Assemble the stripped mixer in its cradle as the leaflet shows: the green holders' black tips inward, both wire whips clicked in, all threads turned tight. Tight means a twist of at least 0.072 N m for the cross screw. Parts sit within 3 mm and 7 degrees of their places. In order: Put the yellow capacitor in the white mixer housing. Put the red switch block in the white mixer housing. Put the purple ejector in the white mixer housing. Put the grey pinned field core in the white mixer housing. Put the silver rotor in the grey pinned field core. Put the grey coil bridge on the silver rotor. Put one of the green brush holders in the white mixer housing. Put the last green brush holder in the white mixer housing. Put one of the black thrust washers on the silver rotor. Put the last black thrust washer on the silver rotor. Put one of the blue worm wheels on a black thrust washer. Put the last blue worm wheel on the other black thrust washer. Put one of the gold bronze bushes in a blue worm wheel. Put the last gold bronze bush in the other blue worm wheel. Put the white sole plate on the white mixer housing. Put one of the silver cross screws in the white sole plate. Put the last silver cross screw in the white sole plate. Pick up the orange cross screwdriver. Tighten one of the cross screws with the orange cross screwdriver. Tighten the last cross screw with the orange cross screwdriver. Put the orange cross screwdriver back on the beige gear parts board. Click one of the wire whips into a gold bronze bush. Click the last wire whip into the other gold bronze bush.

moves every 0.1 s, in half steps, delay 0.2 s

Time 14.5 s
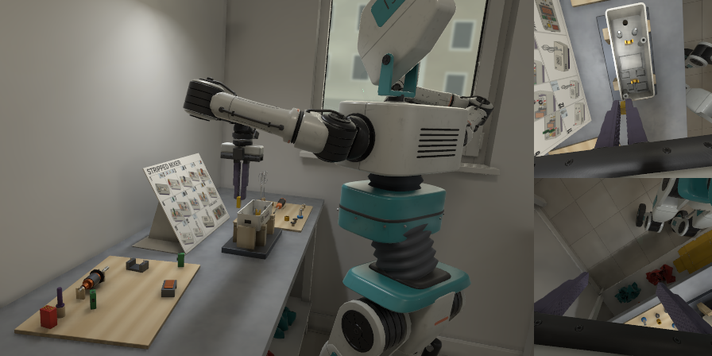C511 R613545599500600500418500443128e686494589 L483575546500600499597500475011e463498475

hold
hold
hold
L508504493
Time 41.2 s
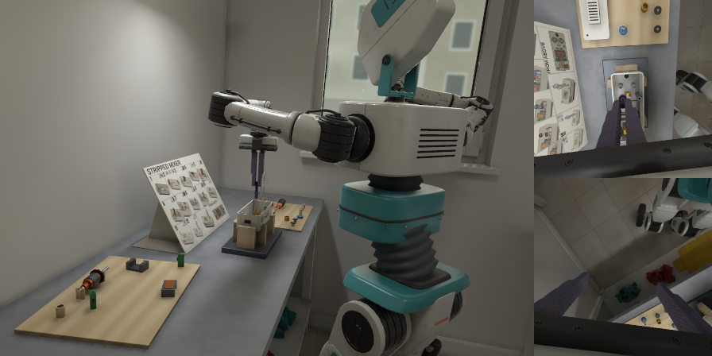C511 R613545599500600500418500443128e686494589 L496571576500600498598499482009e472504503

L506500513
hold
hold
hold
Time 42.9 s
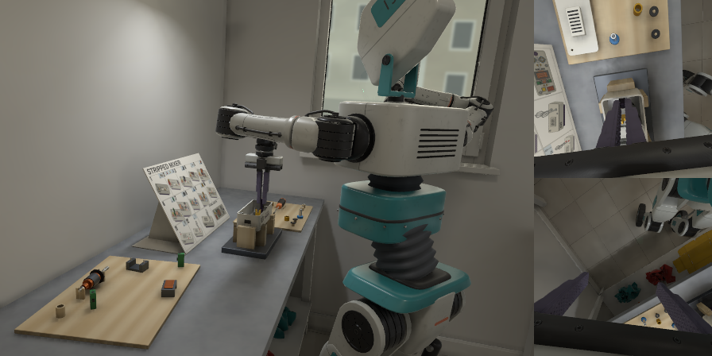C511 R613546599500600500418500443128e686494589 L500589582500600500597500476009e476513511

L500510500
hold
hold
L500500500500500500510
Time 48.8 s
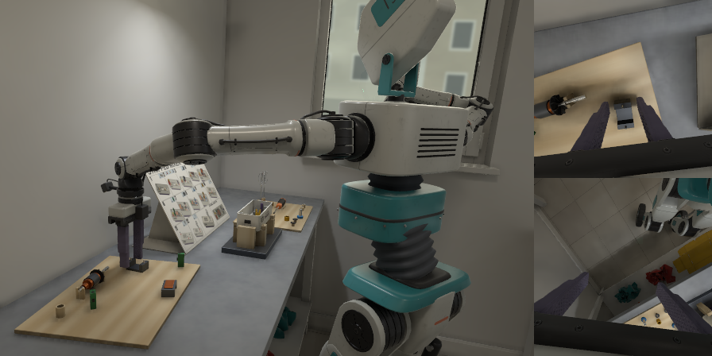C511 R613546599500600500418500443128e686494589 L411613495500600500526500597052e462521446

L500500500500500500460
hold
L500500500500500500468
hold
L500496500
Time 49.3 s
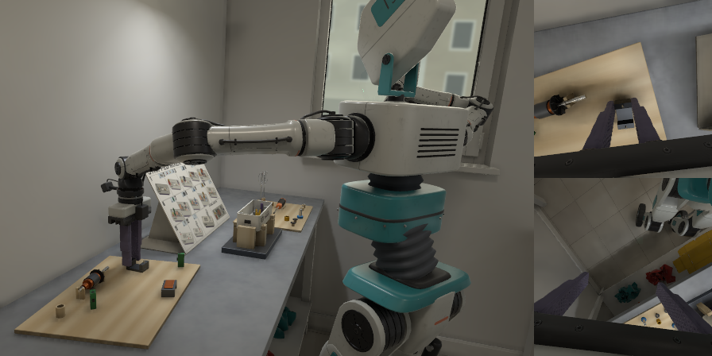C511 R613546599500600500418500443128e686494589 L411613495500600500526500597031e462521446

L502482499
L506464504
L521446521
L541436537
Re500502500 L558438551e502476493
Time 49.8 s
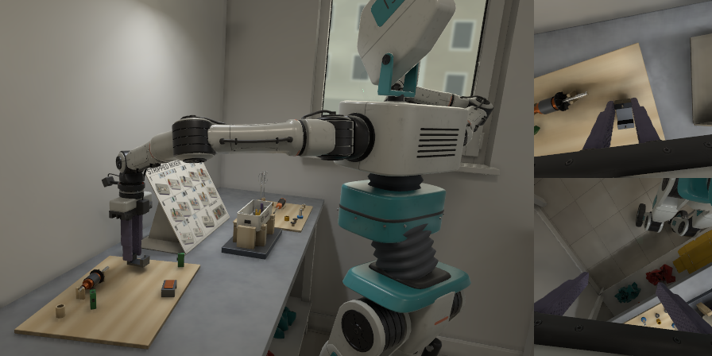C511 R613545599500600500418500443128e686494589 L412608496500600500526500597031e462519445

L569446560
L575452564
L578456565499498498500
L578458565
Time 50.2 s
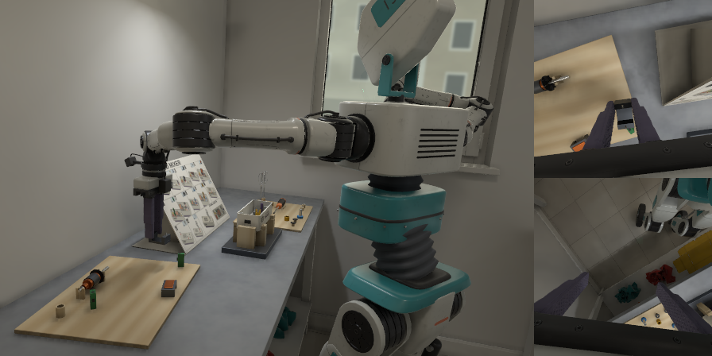C511 R613546599500600500418500443128e686494589 L425595508499600500526500597031e463515443

L578462567
L579466569
L579468569e493484551
L581472569e495478556
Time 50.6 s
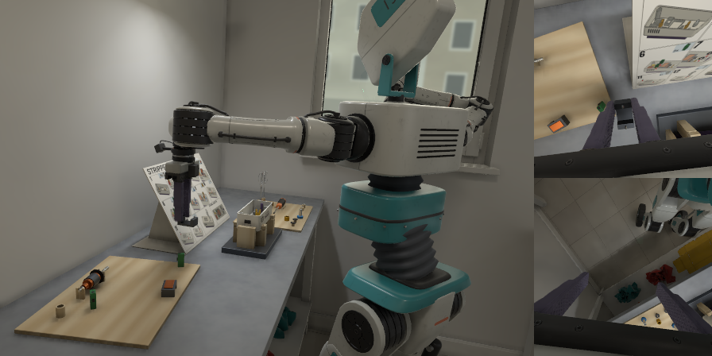C511 R613545599500600500418500443128e686494589 L443586522500600500525501597031e461513449

L581476569e497482562
L581480569500498500500
L583484570
L581488571
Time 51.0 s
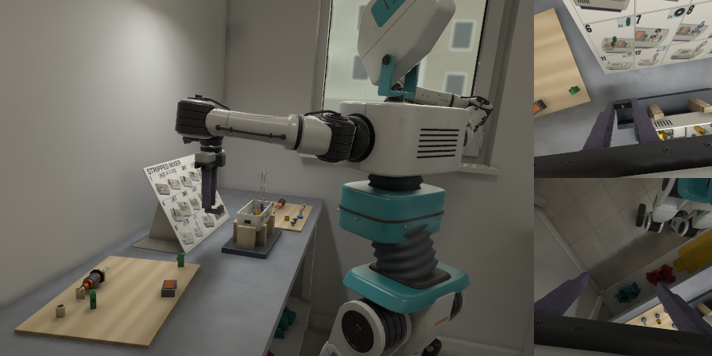C511 R613545599500600500418500443128e686494589 L460580537500600499525501597031e460509461

L581490571
L578496567
L573498563
L556498549
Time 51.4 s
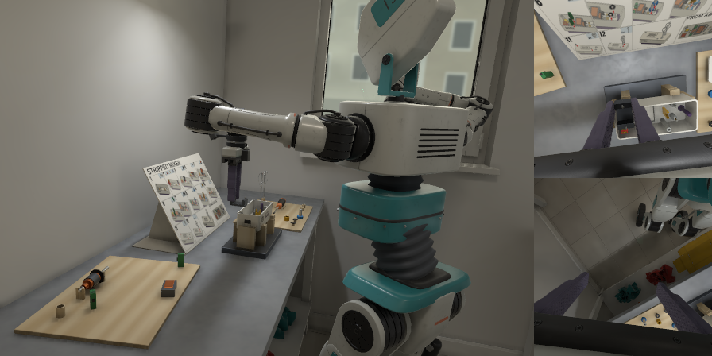C511 R613546599500600500418500443128e686494589 L478578553499600499524501597031e462507478

L538498532
L519500515
Le503492503
hold
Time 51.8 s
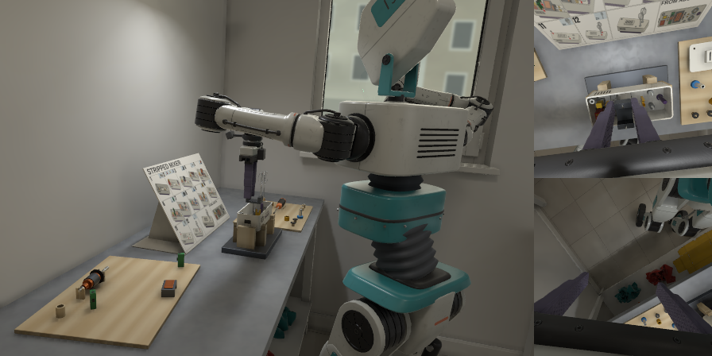C511 R613546599500600500418500443128e686494589 L489578562500600499524501597031e465507491

hold
hold
hold
hold
L497500499
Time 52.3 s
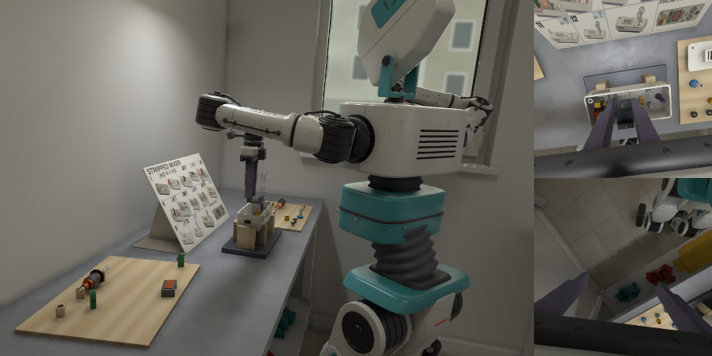C511 R613545599500600500418500443128e686495589 L489578562500600500524500597031e466506491

hold
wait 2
L502514499
L504530499502500499500
L504540499
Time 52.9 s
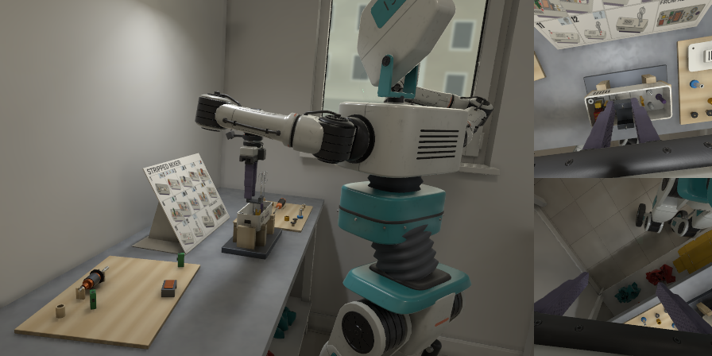C511 R613546599500600500418500443128e686495589 L489578562500600500524501597031e466506491

L503542501
L501538502
L500532500
L500526500
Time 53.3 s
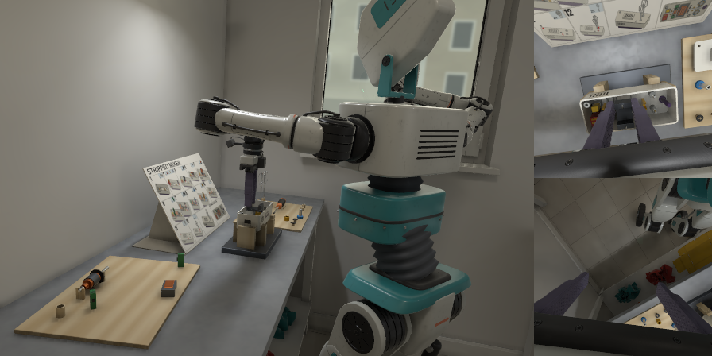C511 R613545599500600500418500443128e686495589 L490586562500600500524500597031e465510491

L500522500
L500520500
L500518500
L500510500
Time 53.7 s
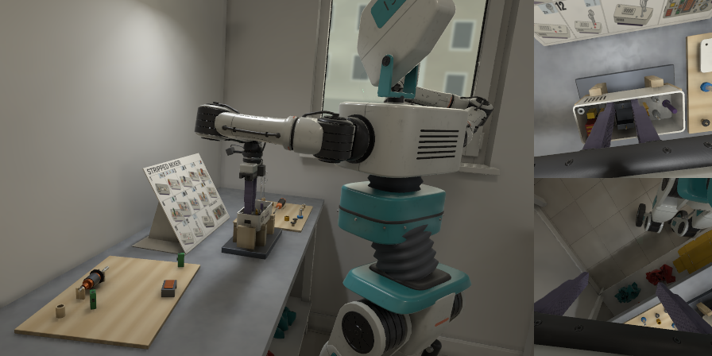C511 R613545599500600500418500443128e686495589 L490592562500600500524500597031e465513492

hold
hold
L500500500500500500510
L500500500500500500504
hold
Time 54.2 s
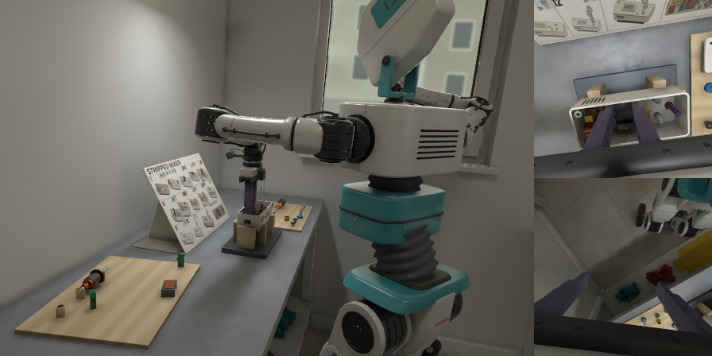C511 R613546599500600500418500443128e686495589 L490595562500600500524500597031e465514492

hold
hold
hold
L500498500
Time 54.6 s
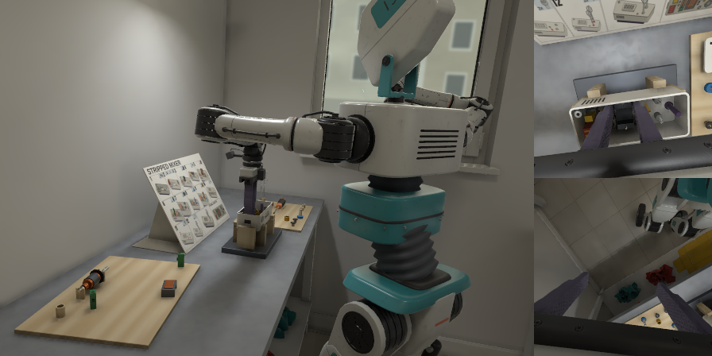C511 R613546599500600500418500443128e686495589 L490595562500600500524500597035e465514492

L500486500
L500472500
L500458500
L500450500
L500456500
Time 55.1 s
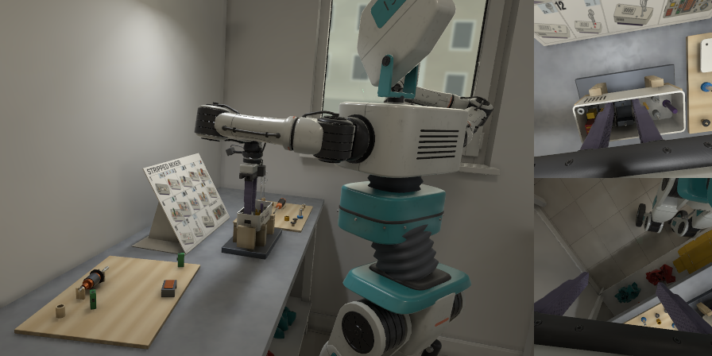C511 R613546599500600500418500443128e686495589 L490591562500600501524499597035e465513492

L500466500
L500482500
hold
hold
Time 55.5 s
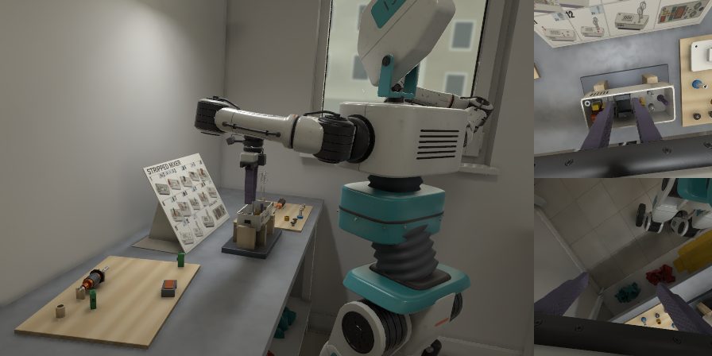C511 R613546599500600500418500443128e686495589 L490582562500600501524499597035e465509491

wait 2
L486500483500506500513
L470500465500512500500
L450502442500522500500
L435504426499530498500e480500416
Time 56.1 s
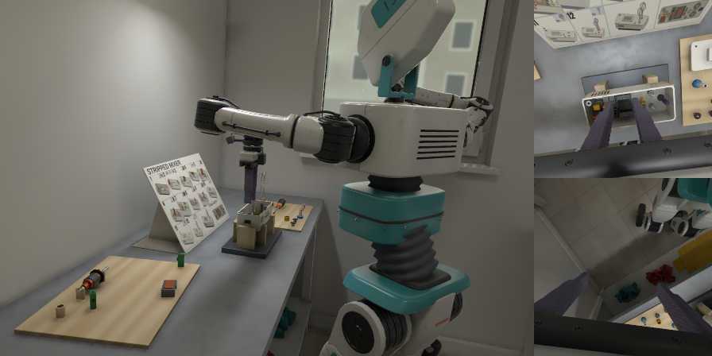C511 R614546600500600500418500443128e686495589 L489582561500600500526500597035e465509489

L425506417497532499500
L423508411498534501500
L423512409500536500500
L421514412500536500500
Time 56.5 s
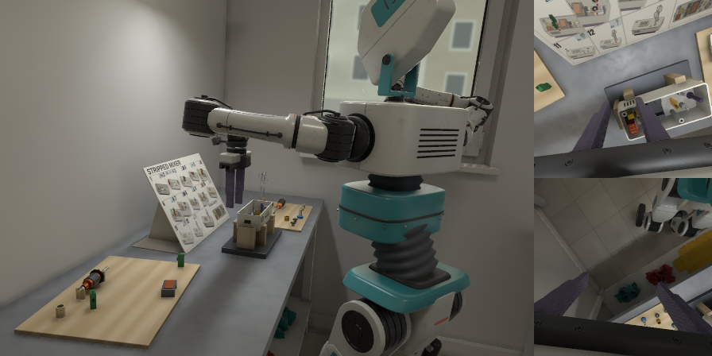C511 R613545599500600500418500443128e686494589 L475583546501600500545500589048e461509472

L421516412498534501500
L424518413498534501500
L422518414500534500500
L421520412500536500500
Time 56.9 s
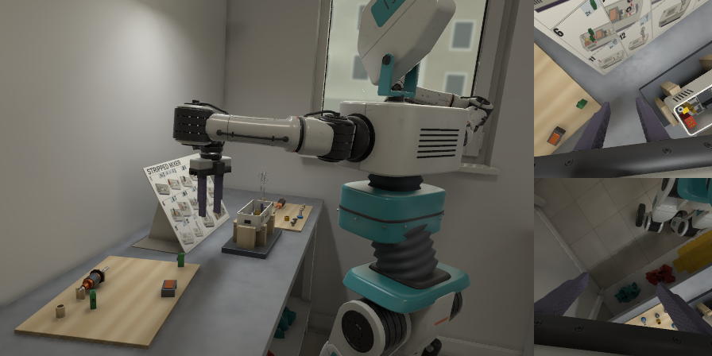C511 R613546599500600500418500443128e686494589 L458586526501600500567500574048e461512451

L421520412499536503500
L424520413499536503500
L424520413500534500500
L421520412500534500500
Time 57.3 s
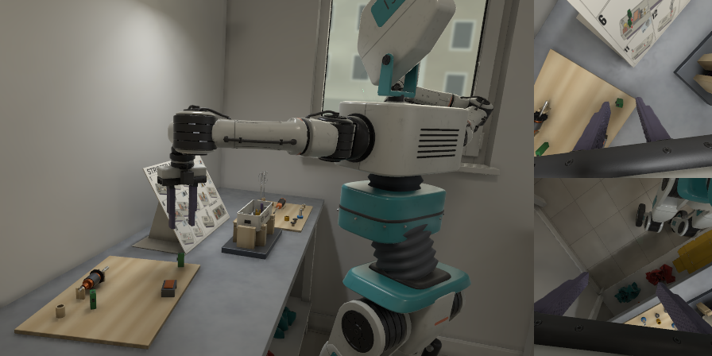C511 R613545599500600500418500443128e686494589 L441590507500600500584500554048e465515436

L423520411498536501500
L424520413499536503500
L422520414501536502500
L421518412501534502500
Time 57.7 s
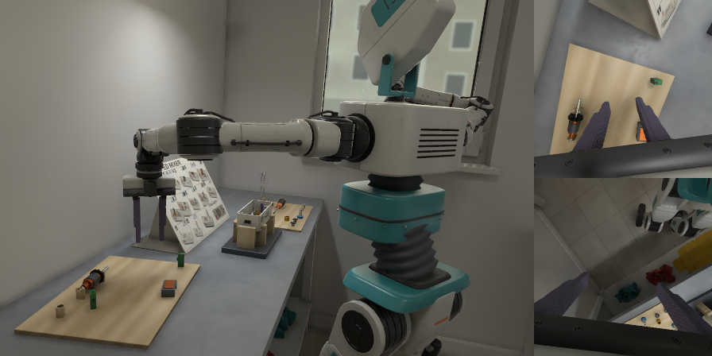C511 R613545599500600500418500443128e686494589 L424594487501600500595499530048e468516428

L425518415498534501500
L431518421498532501500
Re498500501 L445514440499526503500e490498522
L463510462499518503500
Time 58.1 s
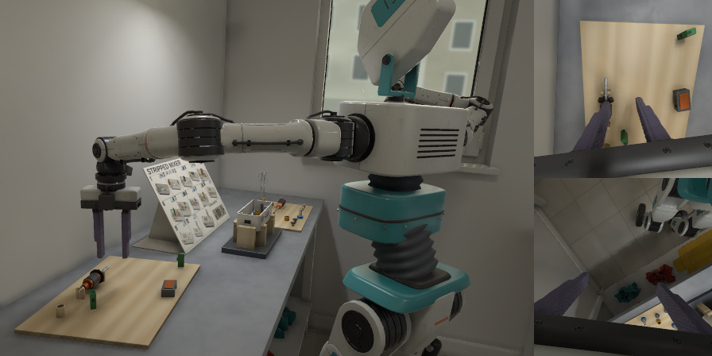C511 R613545599500600500418500443128e686494589 L407599468501600500600499505048e468517428

L479502481
hold
hold
hold
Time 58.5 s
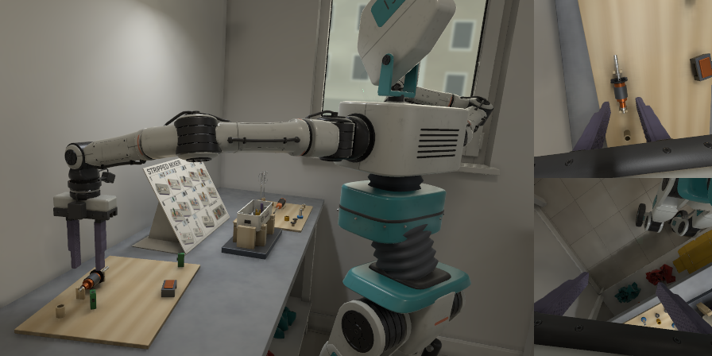C511 R613546599500600500418500443128e686494589 L398601458501600500600499491048e466517433

hold
L499516503502502499500
L497532503503502501500
L499542503
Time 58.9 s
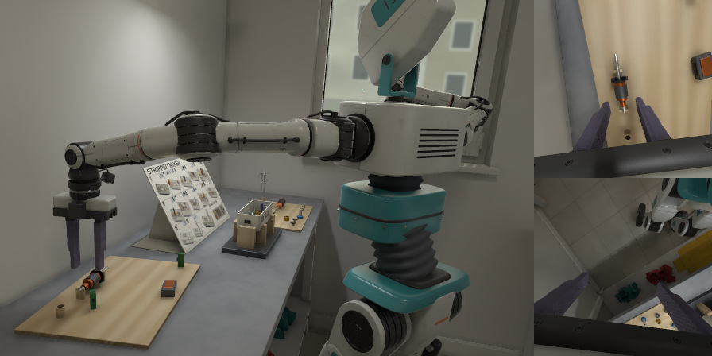C511 R613546599500600500418500443128e686494589 L398601458500600499600500491048e466517432

L500544500
L500536500
L498524501
L500512500
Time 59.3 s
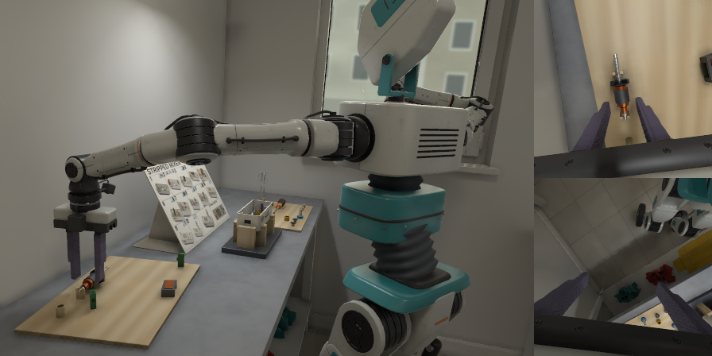C511 R613546599500600500418500443128e686494589 L398609459500600500600500490048e466519435

hold
hold
hold
L498500501500500500460
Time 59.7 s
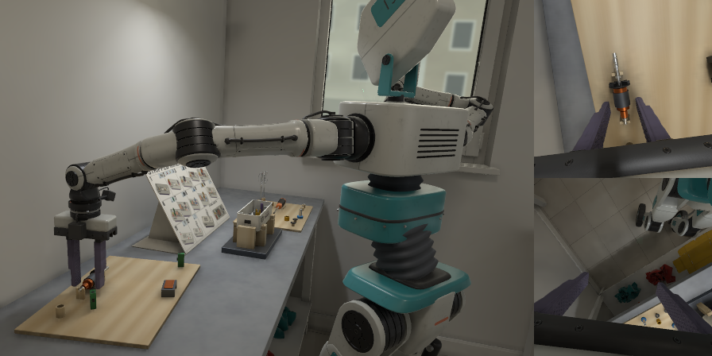C511 R613546599500600500418500443128e686494589 L398613459500600500600500490048e465520436

L500500500500500500460
L500500500500500500460
hold
L500500500500500500460
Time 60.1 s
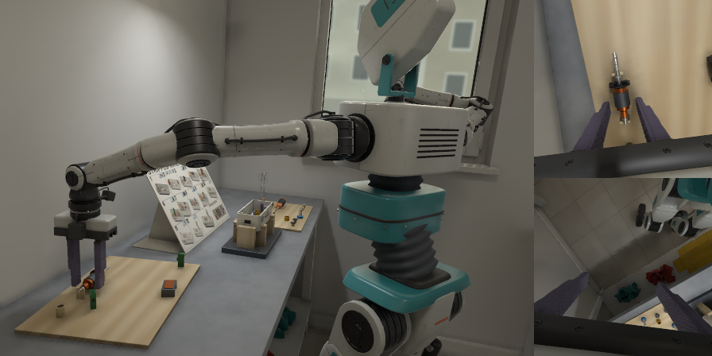C511 R613546599500600500418500443128e686494589 L398613459500600500600500490048e465520436

L500500500500500500472
L500498500
L501480502
L504460505
L522446522
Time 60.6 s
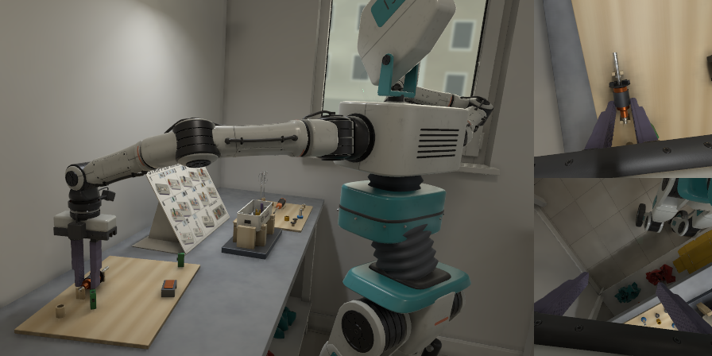C511 R613546599500600500418500443128e686494589 L398613458500600500600500490028e465520436

L543442543500502500500
L562452562
L574464575501504497500
L578472580
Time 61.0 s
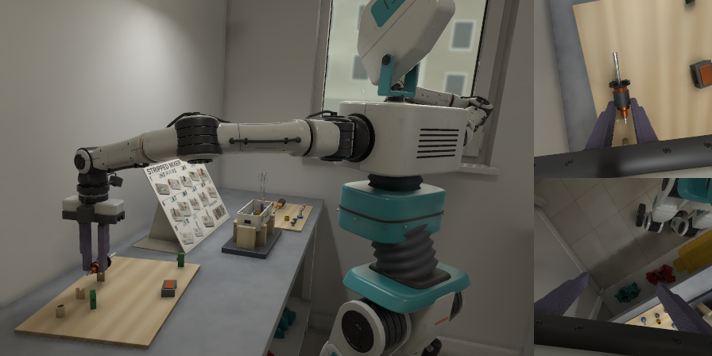C511 R613545599500600500418500443128e686494589 L403602463499600500599501489028e468517429

L579474582501504497500
L581472581
L581472581501504497500
L581474581501504497500
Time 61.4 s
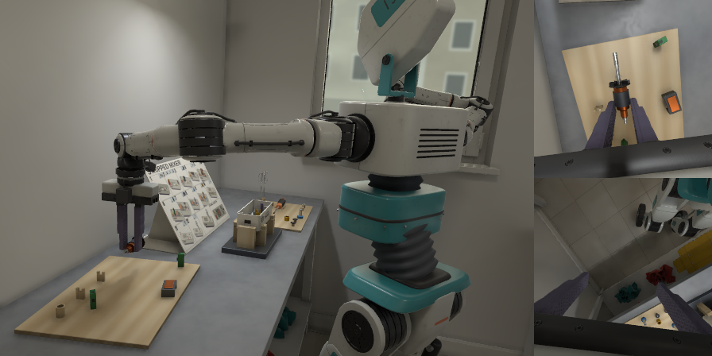C511 R613545599500600500418500443128e686494589 L419595480499600500599501487028e470516426

L579474582499504498500
Re498500501 L579474582499504498500e481488540
L579472582502504499500e481484546
L579472582502504499500
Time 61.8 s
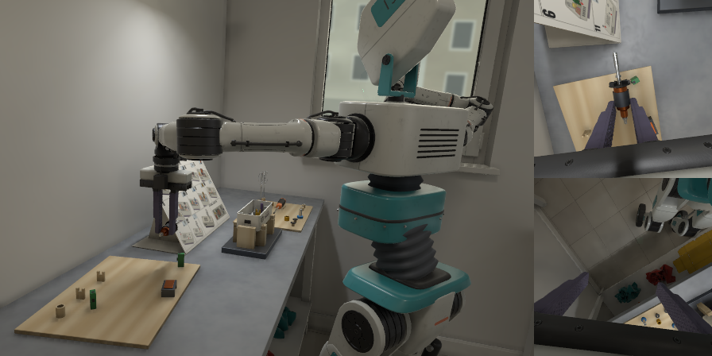C511 R613545599500600500418500443128e686494589 L437589498499600500599501484028e468516430

L582474581
L581476581501504497500
L579478582
L581480581500504500500e487482584
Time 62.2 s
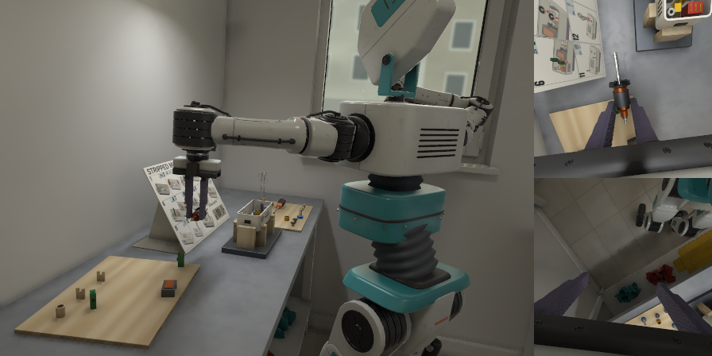C511 R613545599500600500418500443128e686494589 L454584516499600500598501482028e463512441

L581484581500504500500e492478587
L579488584502504499500
L581490583501504497500
L578494580502504499500
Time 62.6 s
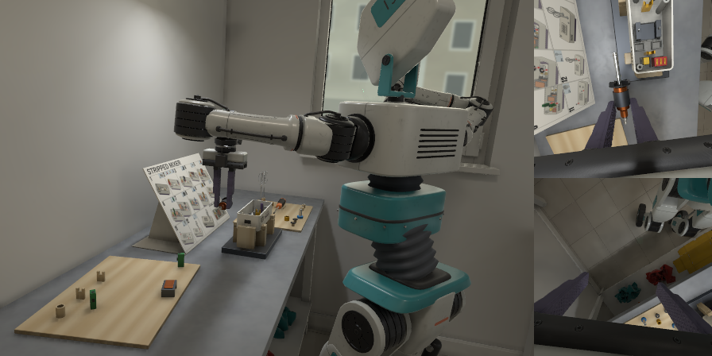C511 R613546599500600500418500443128e686495589 L472579534499600500598501479028e460509460

L572496574502504499500
L556498558
L537498538
L519500519
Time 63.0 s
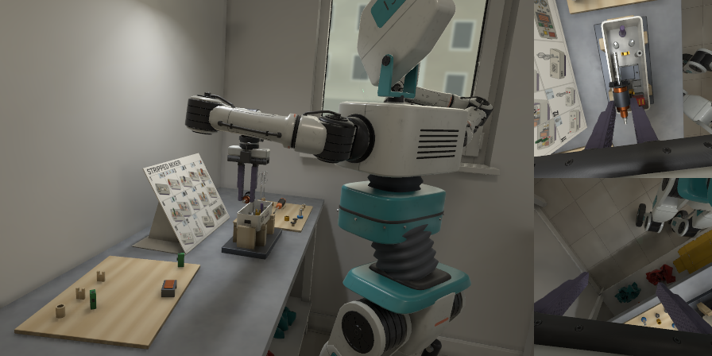C511 R613545599500600500418500443128e686495589 L489578551500600500597500476028e463507481

hold
hold
L499498498500502500500
hold
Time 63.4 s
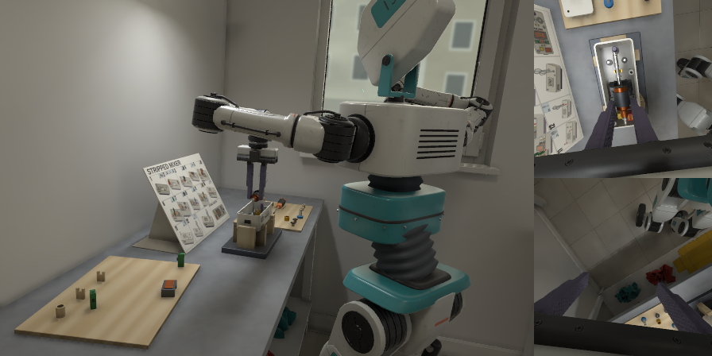C511 R613546599500600500418500443128e686495589 L494578557500600500597500476028e464507487

hold
L499512503
L497526503
L496536501
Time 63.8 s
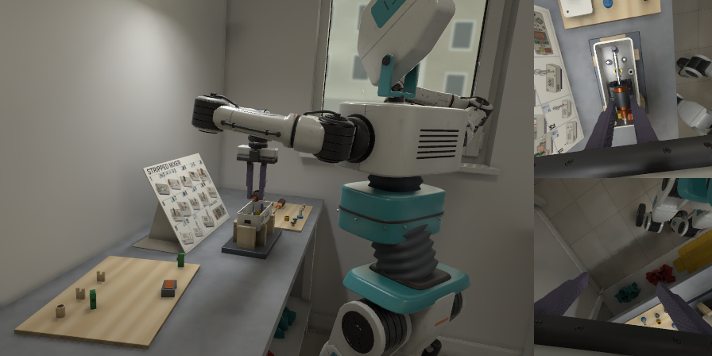C511 R613546599500600500418500443128e686495589 L494578557500600500597500475028e464507487

L498540501
L500534500
L500526500
L500520500
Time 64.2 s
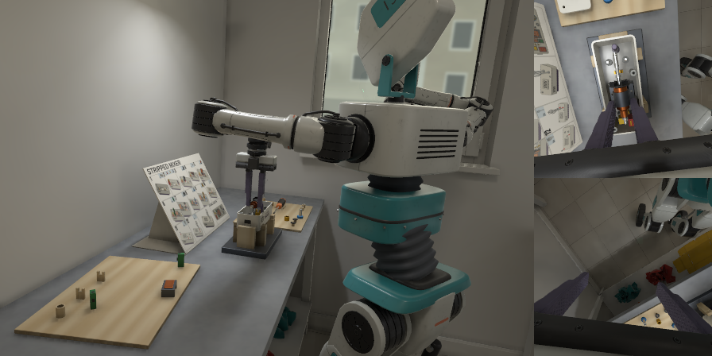C511 R613546599500600500418500443128e686495589 L493584557500600500597500475028e464510488

L500520500
L500518500
L501516502e501500504
hold
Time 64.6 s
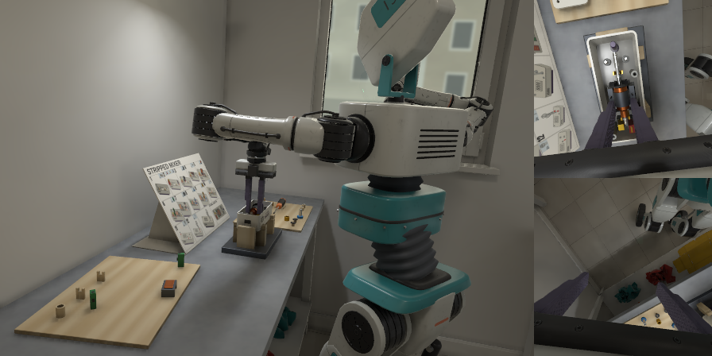C511 R613546599500600500418500443128e686495589 L493591557500600500597500475028e464513488

hold
hold
hold
hold
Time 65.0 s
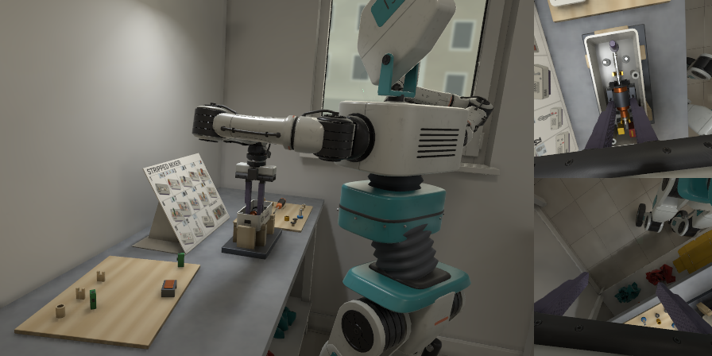C511 R613546599500600500418500443128e686494589 L493593557500600500597500475028e464513489

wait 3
L501500502500500500510
L501500502500500500504
L502488499
L501466497
L499452498
L500448500
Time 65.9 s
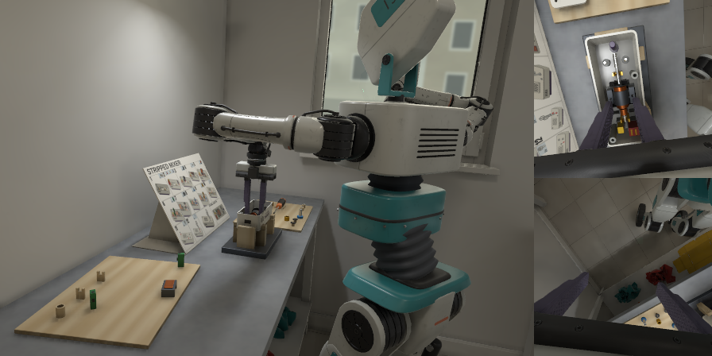C511 R613546599500600500418500443128e686494589 L494591557500600500597500475038e464513489

L500460500
hold
hold
hold
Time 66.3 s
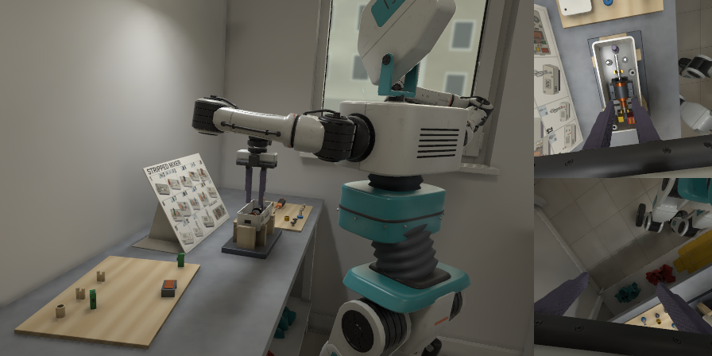C511 R613546599500600500418500443128e686494589 L494582557500600500597500475032e464509488

hold
L491500484500498500520
L480500464500496500500
L467502437500492500500
L457506417500490500500
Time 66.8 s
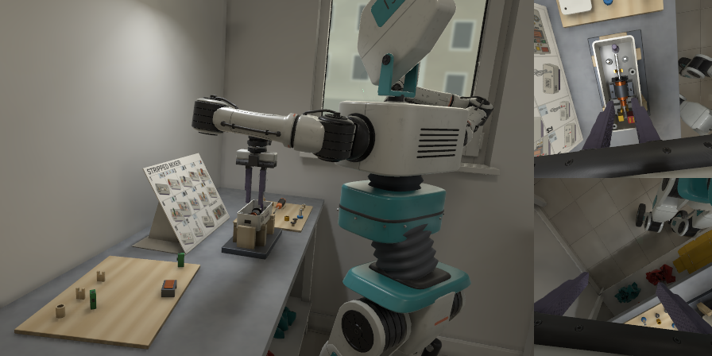C511 R614546600500600500418500443128e686494589 L493582556500600500597500476032e464508487

L451510406500488500500
L450514403498488501500
L449520401498488501500
L449524401498490501500
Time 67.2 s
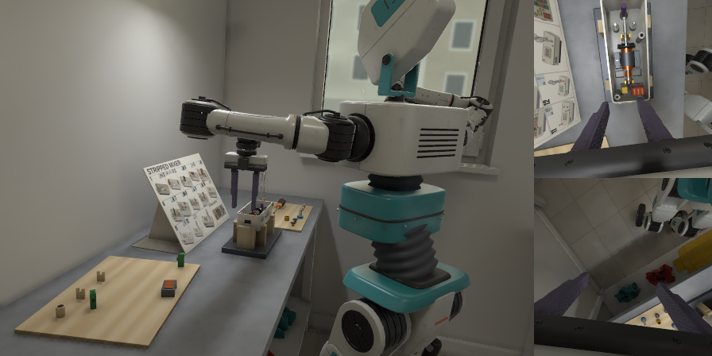C511 R613546599500600500418500443128e686494589 L484583539500600501598500483052e460510468

L449528401497490499500
L450530403497488499500
L450530403498488501500
L450532403498488501500
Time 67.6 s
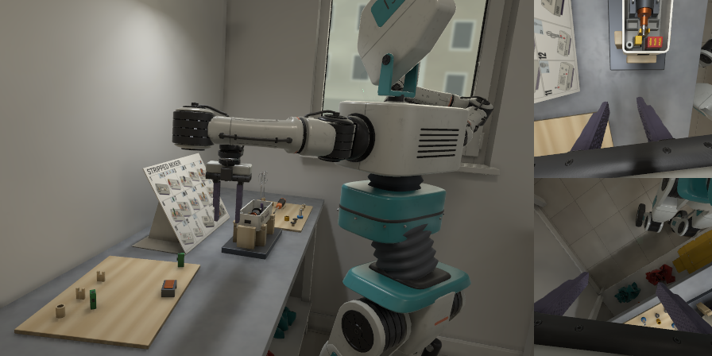C511 R613546599500600500418500443128e686494589 L473588517500600500600500491052e463514443

L451532405500488500500
L451532405500490500500
L451532405498490501500e550506434
L451532405498488501500e549508442
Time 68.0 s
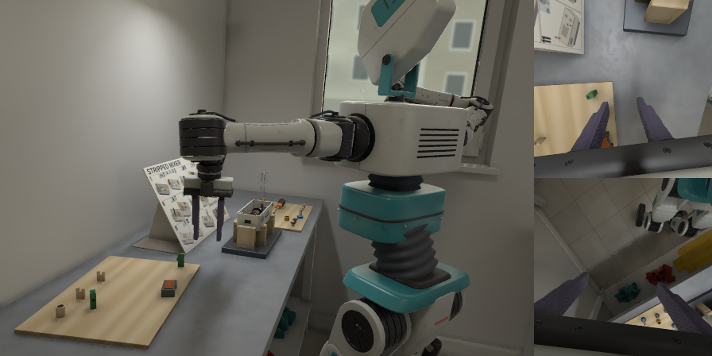C511 R613546599500600500418500443128e686494589 L462595496500600500600500500052e472516422

L452530408501488502500e547508451
L454528414501490502500e540504460
L464522434498492501500
L477514455498494501500
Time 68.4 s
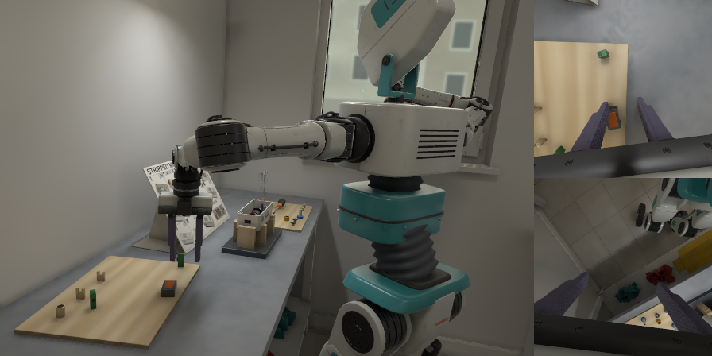C511 R613545599500600500418500443128e686494589 L451602475500600500600500509052e482517409

L489506478
hold
L500500500
hold
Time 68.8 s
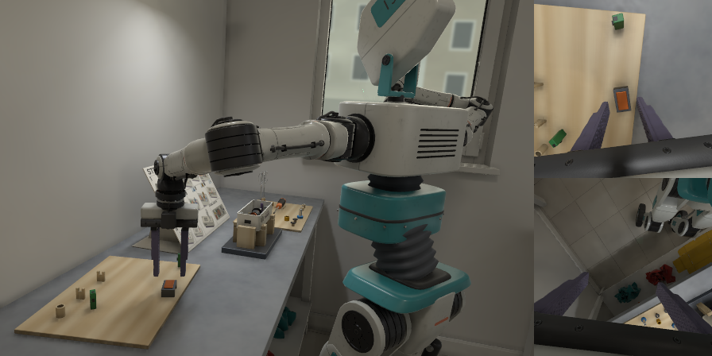C511 R613546599500600500418500443128e686495589 L446605465500600500599500513052e487517405

L500504500
L500518500
L500534500
L498536501
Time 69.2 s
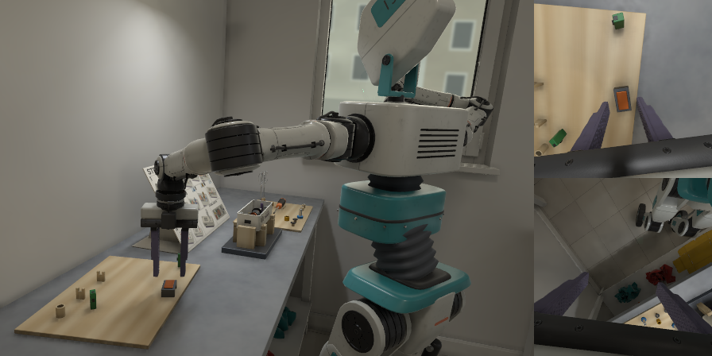C511 R613546599500600500418500443128e686494589 L446606464500600500599500513052e487517405

L500530500
L500516500
hold
hold
